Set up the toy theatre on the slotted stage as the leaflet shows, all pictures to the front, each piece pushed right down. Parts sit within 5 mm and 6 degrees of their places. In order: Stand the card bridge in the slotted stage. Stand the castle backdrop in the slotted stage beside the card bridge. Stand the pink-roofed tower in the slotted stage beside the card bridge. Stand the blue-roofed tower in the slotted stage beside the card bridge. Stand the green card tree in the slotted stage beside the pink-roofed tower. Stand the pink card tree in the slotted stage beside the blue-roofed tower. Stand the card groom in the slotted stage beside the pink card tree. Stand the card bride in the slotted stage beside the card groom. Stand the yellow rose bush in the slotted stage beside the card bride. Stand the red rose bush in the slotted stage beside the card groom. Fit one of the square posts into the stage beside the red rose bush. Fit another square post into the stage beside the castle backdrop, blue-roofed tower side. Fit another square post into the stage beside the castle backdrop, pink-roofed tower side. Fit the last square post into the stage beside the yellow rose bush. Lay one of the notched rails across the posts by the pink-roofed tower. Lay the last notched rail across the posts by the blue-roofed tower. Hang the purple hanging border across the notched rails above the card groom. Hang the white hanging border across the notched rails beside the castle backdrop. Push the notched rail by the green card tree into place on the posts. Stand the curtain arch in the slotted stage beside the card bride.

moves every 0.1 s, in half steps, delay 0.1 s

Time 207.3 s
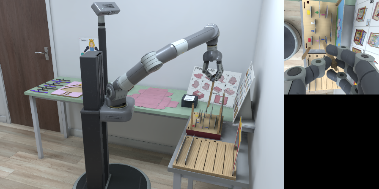C521 R609629648514599506593489465006t500488674i530497674m500517680r470500674e514598609

R498522603514498504500e530522508
R496536600513500502500e532530502
R496550593511500503500e530538499
R498560587510500501500e533544497
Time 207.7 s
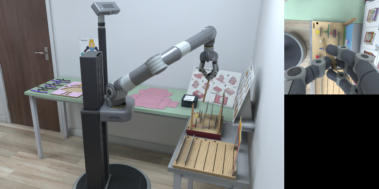C521 R608636668512598514594494465006t500488674i530497674m500517680r470500674e521604611

R498572580507500500500e534548494
R496578572i500499500m500477491e534552494
R496580560504500500500
R498578548
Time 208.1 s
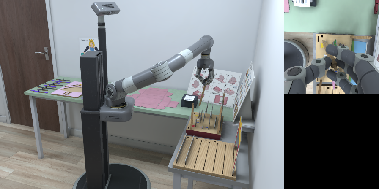C521 R608653684511598517594495465006t500488674i530496674m500517680r470500674e528615611

R499564526
R499544510
R498520501
R499506498
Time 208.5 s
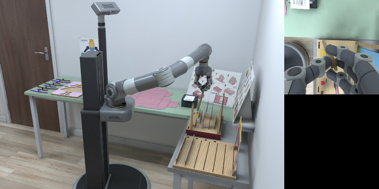C521 R607664688511598518594495465006t500488674i530496674m500517680r470500674e531620609

Rm500476490r500499500
hold
R502500499501498502500
R504506495505498504500
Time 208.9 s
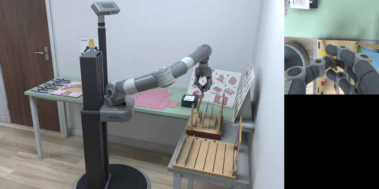C521 R607664688511598518594496466006t500488674i530496674m500517680r470499674e531620609

R506514490509498507500e508526493
R506514490506498506500
R503510494
R501506495
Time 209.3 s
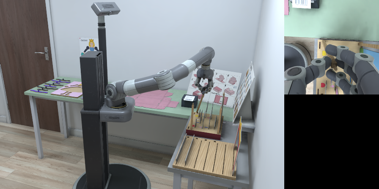C521 R609666686507597522594501467006t500488674i530496674m500517680r470499674e532624608

R504506491
R507504489
R505502493
R496500505494500497500
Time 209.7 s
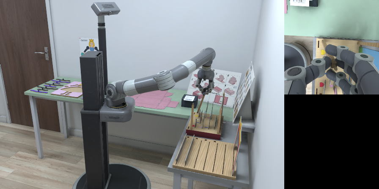C521 R610667684507597521594500466006t500488674i530496674m500517680r470499674e531624607

R489498520487502494500
R484496535481502491500t500512496m500475489
R479496540478502490500
R479498543478502490500e508468537
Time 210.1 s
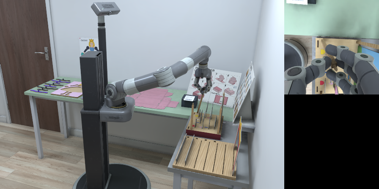C521 R606666691515599507593489466006t500488675i530496674m500517680r470499674e532618613

R480500542481502491500e509474539
R483504538482502492500e507474540
R484506532483500491500
R491504519490500494500
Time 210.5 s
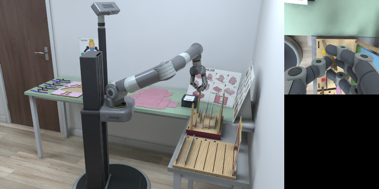C521 R602666699521598494592478468006t500488675i530496674m500517680r470499674e533612621

R497504506
hold
hold
R500512500
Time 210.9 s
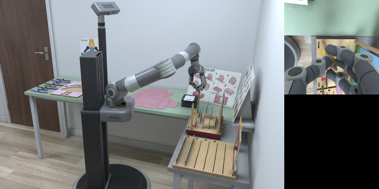C521 R602667699521597493592478467006t500488675i530496674m500517680r470499674e533611622

R502520499500502500500
R502524499
R500526500499502503500
R502528499
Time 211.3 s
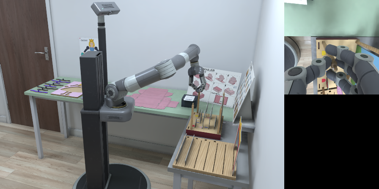C521 R602670700521597492591478466006t500488675i530496674m500517680r470499674e534612622

R502528499501502502500t500511495m500474488
R502526499500504500500
R502524499
R500518500
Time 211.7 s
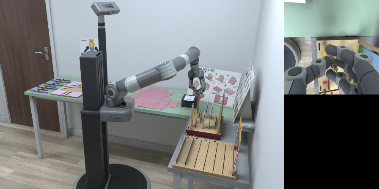C521 R602674700521597492591477464005t500489674i530496674m500517680r470499674e535614622

Rt500509497m500473488
hold
hold
Rt500493498m500506500
Rm500505499
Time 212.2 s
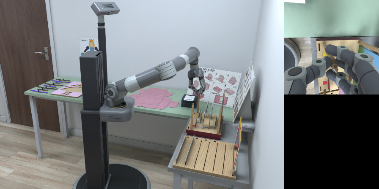C521 R602674700521597492591477464007t500487674i530496674m500518680r470499674e535614622

Rt500493498
Rt500491499m500507500
Rt500490502m500507500
Rt500492503m500505500
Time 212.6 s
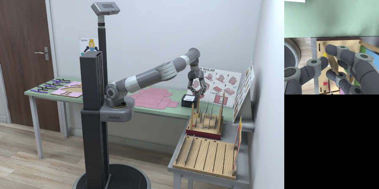C521 R602676699521597492591478464025t500478673i530496674m500526679r470499674e535614622

hold
Rt500498502
Rm500501499
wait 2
R500482500t500497500i500524504m500499500r500525504e500500500
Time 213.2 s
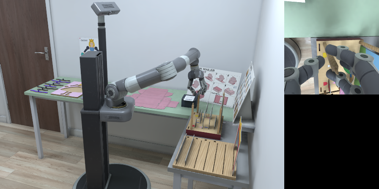C521 R602675699521598492591478464032t500473676i530497674m500528678r470500674e535614622

R500462500t500489500i500532504m500507500r500533504
R501448502t500481500i500537504m500516500r500537503
R500442504501502502500t500475500i500533502m500522500r500534501
R504452507505506509500t500472500i500534501m500525500r500525501
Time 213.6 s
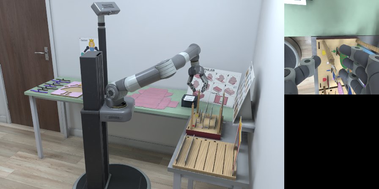C521 R602664700519598493591479463070t500453676i530539679m500546678r470543679e533610624

R506466506507512517500t500471500i500529501m500527500r500529500
R510472508509516520500t500475500i500528499m500525500r500526499
R507472512509516520500i500520499r500520499
R505478509507512517500t500490499
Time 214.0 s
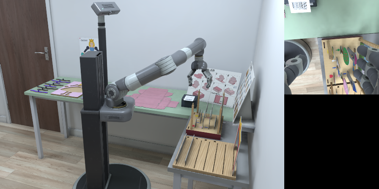C521 R603658702505600498588494453122t500427677i530570679m500572679r470570679e535607631

R504486507506508510500i500505499
R501494502503504505500
R498498501t500499500
Re504506500
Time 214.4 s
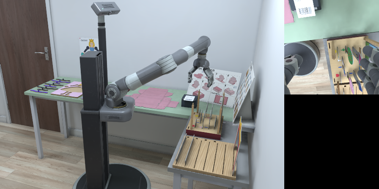C521 R604656703500600500587500450128t500423676i530574678m500574678r470574678e536607634

hold
hold
hold
hold
B503500501
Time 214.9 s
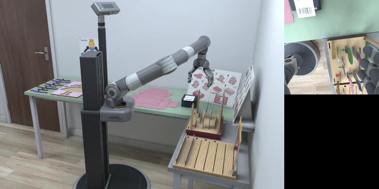C521 R604656703500600500587500450128t500423676i530575678m500574678r470574678e536608634

B513500506
B527500513
B539501520
B549501525
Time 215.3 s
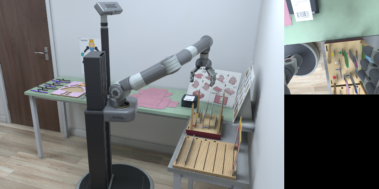C521 R615656709500600500589500454128t500423676i530575678m500574678r470574678e548608636

R499500503 B556501527
B559502529
B558502530
R499500503 B554501526
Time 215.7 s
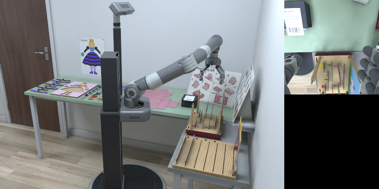C521 R636656723500600500593500462128t500423676i530575678m500574678r470574678e575608645

B548501522
B538501519
R497498499 B525501513
B511500505
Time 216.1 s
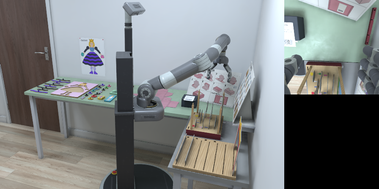C521 R647656732500600500594500467128t500423676i530575678m500574678r470574678e593608651

hold
hold
hold
hold
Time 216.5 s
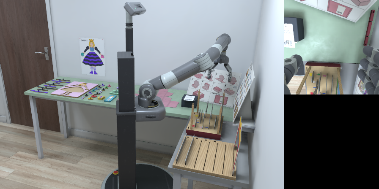C521 R647656731500600500594500467128t500423676i530575678m500574678r470574678e594608651

R513512500
R529526498
R550544497
R564558496
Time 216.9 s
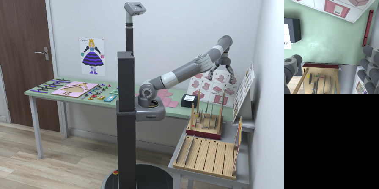C521 R655663731500600500594500467128t500423676i530575678m500574678r470574678e596611653

R571566498e527548528
R576570498e527554533
R571576496e525552534
R564576496e522552530
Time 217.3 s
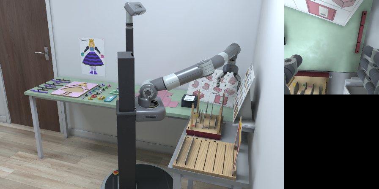C521 R670677730499600500594501467128t500423676i530575678m500574678r470574678e601622661

R554574496
R544572497
R535568496
R528570496
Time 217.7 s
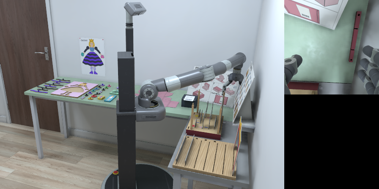C521 R681696729499600500594501467128t500423676i530575678m500574678r470574678e605632666

R525572498
R520570497e510544503
R512556498e508536497
R508540497e505526496
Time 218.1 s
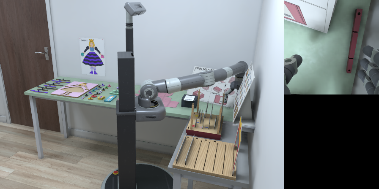C521 R684709729500600500594500467128t500423676i530575678m500574678r470574678e607641668

R503520497
hold
hold
hold
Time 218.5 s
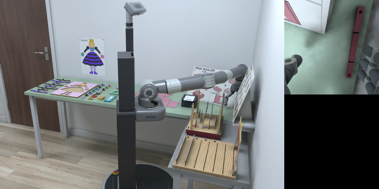C521 R685711728500600500594500467128t500423676i530575678m500574678r470574678e607643667

R504510499
R508522497
R506530498
R502532499
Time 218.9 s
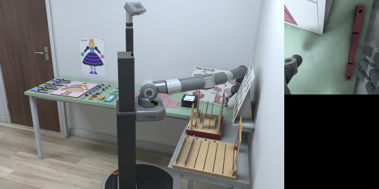C521 R686716728500600500594500467128t500423676i530575678m500574678r470574678e607645668

R500530500
R500526500
R500514500
hold
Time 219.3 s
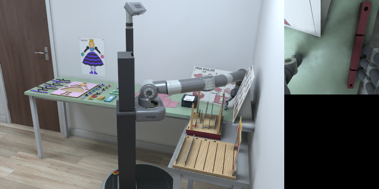C521 R686720728500600500594500467128t500423676i530574678m500574678r470574678e608648668

R500502500
hold
Rt500505500i500496500m500497500r500496500
Ri500495500m500496500
Rt500505500i500495500m500496500r500495500
Ri500495500m500495500r500495500
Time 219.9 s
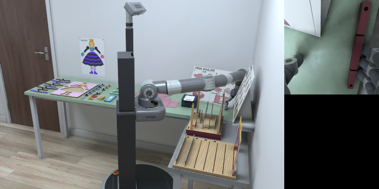C521 R686720728500600500594500467120t500427676i530569678m500571678r470570678e608648668

Ri500495500m500495500r500495500
Rt500503500i500495500m500495500r500495500
Rt500503500i500494500m500495500r500494500
Rt500504500i500494500m500495500r500494500
Rt500504500i500494500m500494500r500494500
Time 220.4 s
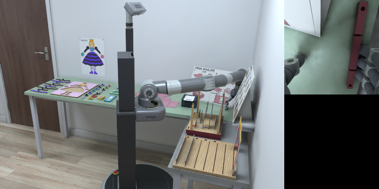C521 R686720728501600500594499467113t500430676i530564678m500566678r470565678e608648667

Rt500504500i500494500m500494500r500494500
Rt500504500i500494500m500494500r500494500
Rt500504500i500494500m500494500r500494500
Rt500505500i500494501m500494501r500494501
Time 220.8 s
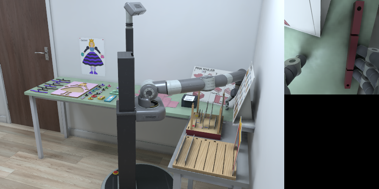C521 R686720728501600500594499467105t500433676i530558678m500561678r470559677e608648667

Rt500505500i500494501m500494501r500494501
Rt500505500i500494500m500494500r500494500
Rt500505500i500495500m500495500r500495500
Rt500505500i500495500m500495500r500495500
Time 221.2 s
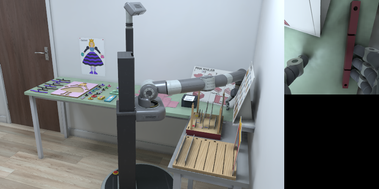C521 R686720728501600500594499467094t500438676i530553678m500555678r470554678e608648667

Rt500505500i500495500m500495500r500495500
Rt500505500i500495500m500495500r500495500
Rt500504500i500495500m500495500r500495500
Rt500505500i500495500m500495500r500495500
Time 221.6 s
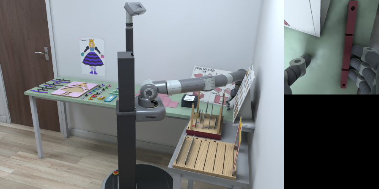C521 R686720728501600500594499467084t500443676i530548678m500551678r470549678e608648667

Rt500505500i500495500m500495500r500495500
Rt500505500i500495500m500495500r500495500
Rt500505500i500495500m500495500r500495500
Rt500505500i500495500m500495500r500495500
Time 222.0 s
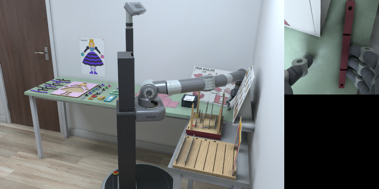C521 R686720728501600500594499467074t500449676i530543678m500545678r470544678e608648667

Rt500505500i500495500m500495500r500495500
Rt500505500i500495500m500495500r500495500
Rt500505500i500495500m500495500r500495500
Rt500505500i500495500m500495500r500495500
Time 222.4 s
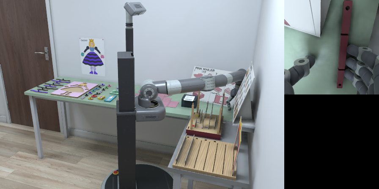C521 R686720728501600500594499467065t500453676i530539678m500541678r470540678e608648667

Rt500505500i500495500m500495500r500495500
Rt500505500i500495500m500495500r500495500
Rt500505500i500495500m500495500r500495500
Rt500505500i500495500m500495500r500495500
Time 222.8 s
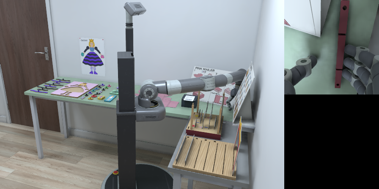C521 R686720728500600500594500467056t500457676i530534678m500536678r470535678e608648668

Rt500505500i500495500m500495500r500495500
Rt500505500i500495500m500495500r500496500
Rt500505500i500495500m500495500r500496500
Rt500505500i500495500m500495500r500496500
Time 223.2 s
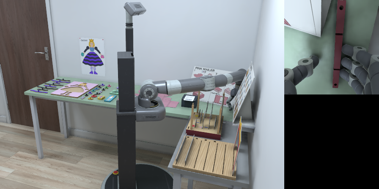C521 R686720728500600500594500467046t500461676i530528678m500530678r470529678e608648668

Rt500505500i500495500m500495500r500496500
Rt500505500i500495500m500495500r500496500
Rt500505500i500495500m500496500r500496500
Rt500505500i500495500m500496500r500496500
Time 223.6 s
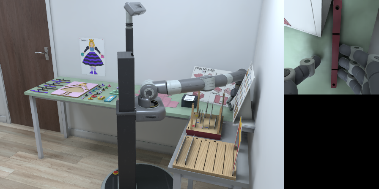C521 R686720728500600500594500467037t500465676i530522678m500524678r470525678e608648668

Rt500505500i500495500m500496500r500496500
Rt500506500i500495500m500496500r500496500
Ri500495500m500496500r500496500
Rt500506500i500495500m500496500r500496500
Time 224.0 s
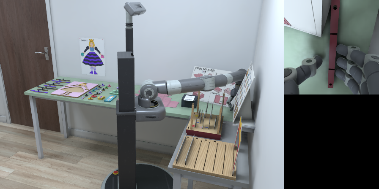C521 R685720728500600500594501467028t500469676i530517678m500520678r470520678e608648668

Rt500506500i500495500m500496500r500496500
Rt500506500i500495500m500495500r500496500
Rt500506500i500495500m500495500r500496500
Rt500506500i500495500m500495500r500496500
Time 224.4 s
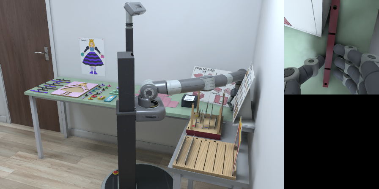C521 R685720728499600501594501467018t500473676i530511678m500515678r470515678e608648668

Rt500501499i500500499m500495500r500496500
Ri500500499m500495500r500496500
Rt500500499m500495500r500496500
Rr500495500
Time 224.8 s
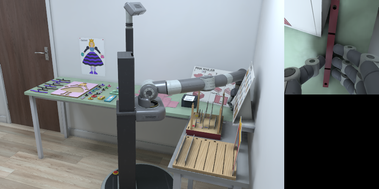C521 R686720728500600500594501466012t500474676i530511678m500509678r470511678e608648668

Rt500508498i500496499m500498499r500498499
Rt500516495i500492497m500495497r500496497
Rt500522492i500490496m500492496r500493496
Rt500519493i500490496m500491496
